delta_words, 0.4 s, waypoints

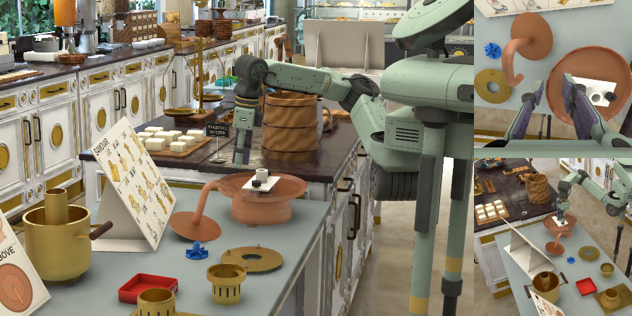R 10 475 1835, -12 99 3, 15 -1 99, 34. Base. Camera 668, 0 25 97, 100 0 0

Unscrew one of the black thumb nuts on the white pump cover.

R right 19 down 2 away 19 tipnear 5 cw 49 tipright 1 B500500500
